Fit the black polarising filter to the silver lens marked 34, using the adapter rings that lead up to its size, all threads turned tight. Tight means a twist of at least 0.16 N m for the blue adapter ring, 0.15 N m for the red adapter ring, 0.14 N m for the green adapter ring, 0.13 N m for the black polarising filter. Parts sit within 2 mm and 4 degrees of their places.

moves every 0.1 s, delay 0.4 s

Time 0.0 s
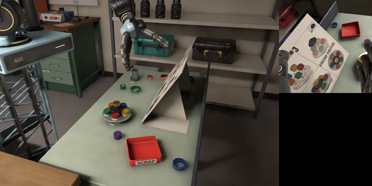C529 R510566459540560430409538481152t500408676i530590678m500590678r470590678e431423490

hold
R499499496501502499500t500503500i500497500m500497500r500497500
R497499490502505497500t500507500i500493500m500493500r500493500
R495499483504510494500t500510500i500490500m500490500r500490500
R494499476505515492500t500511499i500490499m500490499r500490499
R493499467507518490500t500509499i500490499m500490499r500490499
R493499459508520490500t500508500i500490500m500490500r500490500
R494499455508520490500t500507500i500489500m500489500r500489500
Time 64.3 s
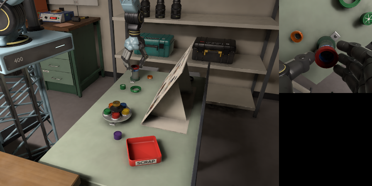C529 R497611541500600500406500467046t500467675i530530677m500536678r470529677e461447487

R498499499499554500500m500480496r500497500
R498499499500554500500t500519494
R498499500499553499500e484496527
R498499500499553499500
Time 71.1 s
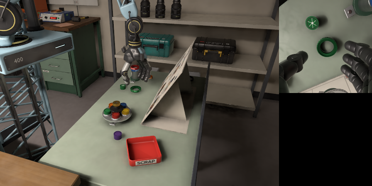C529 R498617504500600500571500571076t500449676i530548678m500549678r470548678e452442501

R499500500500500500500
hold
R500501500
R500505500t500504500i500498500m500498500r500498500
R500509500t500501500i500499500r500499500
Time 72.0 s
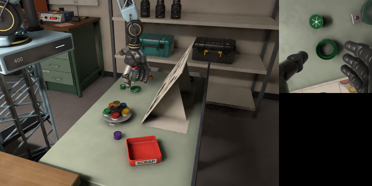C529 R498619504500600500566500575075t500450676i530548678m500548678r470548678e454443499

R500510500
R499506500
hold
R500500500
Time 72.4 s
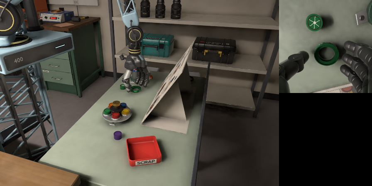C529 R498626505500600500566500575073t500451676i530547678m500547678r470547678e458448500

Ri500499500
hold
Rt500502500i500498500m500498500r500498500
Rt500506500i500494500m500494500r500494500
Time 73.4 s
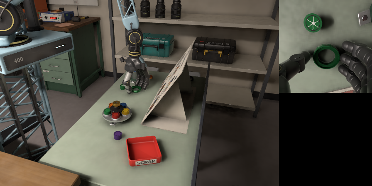C529 R498628505500600500566500575062t500456676i530541678m500541678r470541678e460450500

R500499500t500509498i500496499m500493499r500495499
R500496500t500508499i500496500m500491499r500496500
R500491500m500490499
R499485499
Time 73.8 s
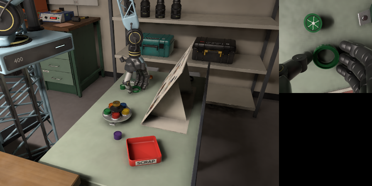C529 R498628505500600500566500575055t500461675i530537677m500539678r470536677e460450500

R499481499t500508499i500498500m500488498r500498500
R500479500
R500480500e485486504
R500485500e488490505
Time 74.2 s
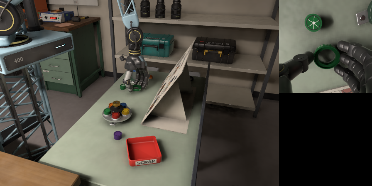C529 R498625505500600500566500575054t500463675i530532677m500541678r470532677e459448500

R500490500t500507499m500489499e493494502
Rt500506499m500490499e497497500
hold
Rt500505499i500501500r500501500
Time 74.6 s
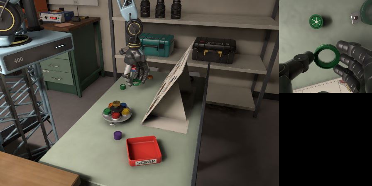C529 R498617505500600500566500575054t500464675i530531677m500541679r470530677e453442500

Rt500504499m500490498
R500498500500497500500m500491498
R500494500500486500500m500489498
R500489501500472500500t500506499m500489498
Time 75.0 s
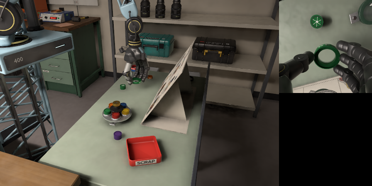C529 R498615504500600500566500575054t500464676i530531677m500541679r470530677e451441500

R499484503500457500500t500508499i500499500m500488498r500499500
R499480507500447500500t500509498i500498500r500498500
R500477513500443501500
R500478520500442501500t500508498i500499500m500490498r500499500
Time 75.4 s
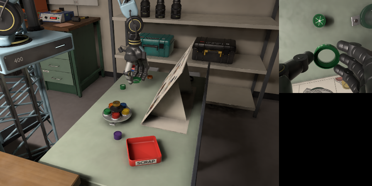C529 R498613505500600500554500584054t500463676i530532677m500540679r470531677e451440499

R500483528501442500500t500506499i500501500r500501500e496494486
R500489534501442500500t500505499e502500492
R500494539500442501500m500491498e507505494
R500498540500442501500r500501500e512509495
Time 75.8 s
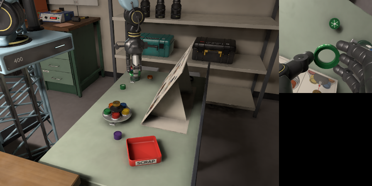C529 R497604509500600499477501597054t500463676i530530677m500540679r470530677e447434490

R499500538501443500500m500489498e514511494
R499500533501443500500t500506499e515511491
R499500527501444500500t500507499r500499500e516513488
R500500521501447501500m500488498e516513486
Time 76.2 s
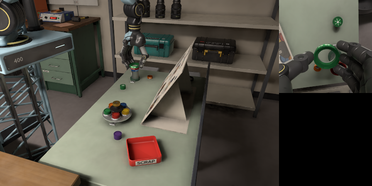C529 R497600524500600499410500543054t500463676i530531677m500540678r470531677e448434486

R500500515501457501500
R500500510501470500500e511510487
R499500505501485500500t500506499m500490499e507506490
Rr500501500e503502495
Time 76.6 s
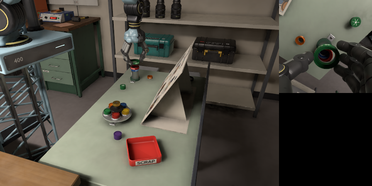C529 R497600538500600499409500459054t500463676i530531677m500540678r470531677e454439482

Rm500491499
Rt500505499m500490498
R500501500
R500504500m500489498
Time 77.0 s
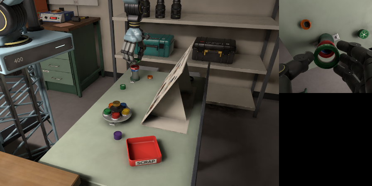C529 R497600541500600500431500428054t500463676i530531677m500540678r470530677e459443477

R499507500
R499510499t500506499
R500511499
R500509500
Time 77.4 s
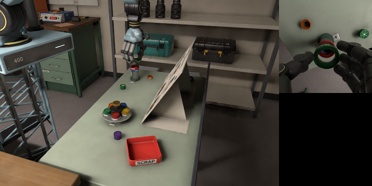C529 R497600542500600500430500428054t500463676i530531677m500540678r470531677e459443477

R500507500
R499506500
R500505500
R500503500
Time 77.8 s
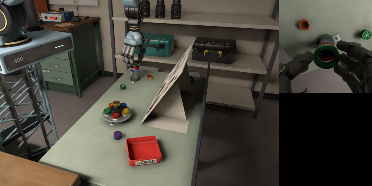C529 R497605541499600500430500429054t500463676i530531677m500540678r470531677e461446478

R499502500
hold
R500502500
hold
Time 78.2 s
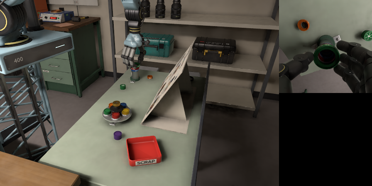C529 R497607541500600500430500429054t500463676i530531677m500540678r470531677e463447479

Rm500491499
R500502500500503500500
R500502500500513500500
R500502500500525500500
R500501499500538500500m500489498
R499501499500548500500
R499502499499553500500
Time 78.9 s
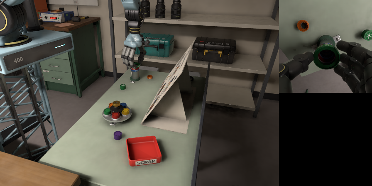C529 R497607541500600500427500432054t500463676i530531677m500540678r470531677e463447480

R499502499499554500500e485492530
R499501499499554500500
R499501499499553499500t500508499r500499500
R499501499499553500500i500499500
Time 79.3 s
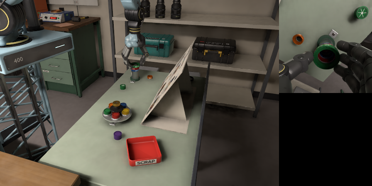C529 R497607541500600500401500485054t500463676i530531677m500540678r470531677e459445486

R499501499500553500500
R499501500500553500500m500490499
R498501500499553500500e485498528
R499501500499553500500t500506499i500501500m500491499r500501500
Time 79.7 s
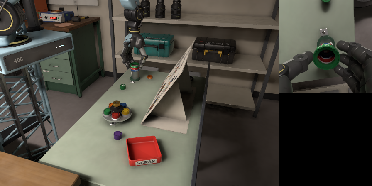C529 R497608541500600500421500561054t500462676i530531677m500539678r470531677e453441497

R499501501499554499500t500505499m500491499
R499501500499554499500
R499501501500553500500t500505499i500501500m500492499
R499501501500553500500m500490499
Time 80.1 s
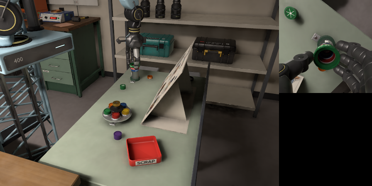C529 R496608541500600500489500599054t500463676i530531677m500540678r470530677e447440507

R499501500499553500500t500506499e485504528
R499501501499553499500t500507498i500499500
R500501501499553499500m500489498r500499500
R500501501500553500500
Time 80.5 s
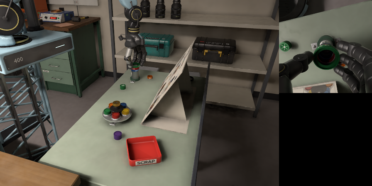C529 R496608541500600500564500577054t500462676i530532677m500540678r470531677e441440517

R500501501500553500500t500507499
R500501501500554499500t500508499e484509528
R500500501499553499500
R500500501499552500500
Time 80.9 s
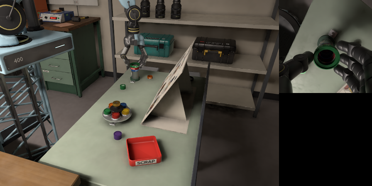C529 R496608542500600500600500508054t500462676i530531677m500540678r470531677e435442528

R501501500500551500500m500490499
R501500500500549499500t500507499m500491499
R501500500500549499500t500506499i500501500r500501500e485514525
R501501499500548499500
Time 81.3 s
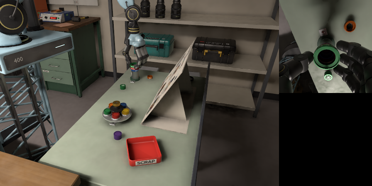C529 R496608542500600500575500434054t500463676i530531677m500540678r470530677e429445539

R501501499500547500500t500505499
R501500499500547500500m500491499
R500500499499547500500m500490498e486517522
R500500499499546499500t500506498
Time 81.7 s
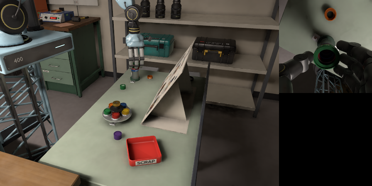C529 R496608542500600500510500400054t500463676i530531677m500540678r470531677e423450549

R500500499500544499500t500507498m500489498
R500500499500543500500i500499500r500499500e491516517
R500500499500538500500t500508498
R500500500500530499500t500509498i500498500m500489498r500498500
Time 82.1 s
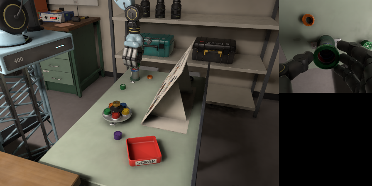C529 R496608542500600500442500419054t500462676i530532677m500540678r470531677e417456558

R500500499500518500500
hold
hold
Rt500507499i500501500m500490499r500501500
